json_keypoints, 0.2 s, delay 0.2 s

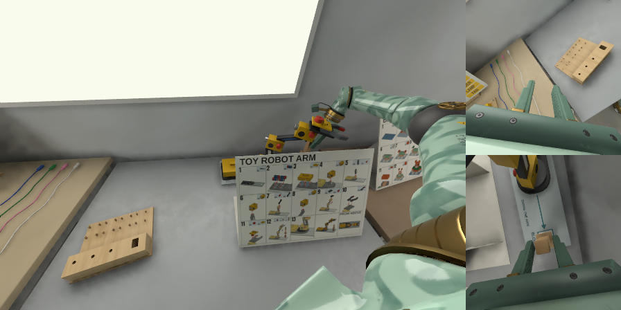R 486 -603 149, 14 34 -93, 92 -39 0, 34. L 513 422 286, 58 -41 -71, -82 -35 -46, 33. Base. Head -29 42. Camera 181 -41 562, 65 -37 -67, -49 -87 0
{"right": {"points": [468.8, -643.4, 260.3, 460.7, -592.3, 148.7, 510.9, -613.3, 148.6]}, "left": {"points": [444.1, 470.8, 370.9, 491.7, 412.5, 273.8, 534.7, 430.7, 298.2]}, "base": [0.0, 0.0, 0.000], "head": [-0.513, 0.731]}

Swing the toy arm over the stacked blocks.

{"right": {"points": [468.2, -645.8, 264.8, 458.4, -593.8, 153.3, 511.9, -616.2, 153.2]}, "left": {"points": [444.3, 470.8, 371.0, 491.9, 412.5, 273.9, 534.8, 430.7, 298.3]}, "head": [-0.512, 0.732]}
